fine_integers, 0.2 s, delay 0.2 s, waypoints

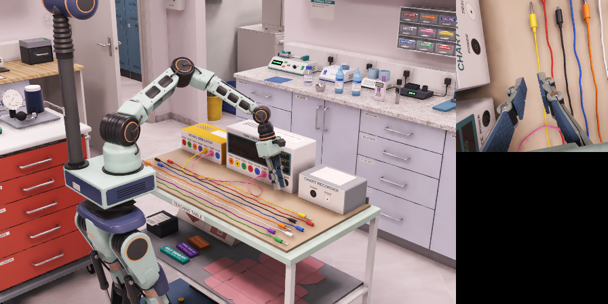R 557 -285 106, 4 -32 -95, -99 -12 0, 23. Base. Camera -983 -1633 1036, 64 68 -36, 73 -69 0
55687,-28493,10560,21655,-19279,3596,2260,0,0,0

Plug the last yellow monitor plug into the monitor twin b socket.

54471,-38955,8415,20411,-20427,3546,2261,-15,14,0
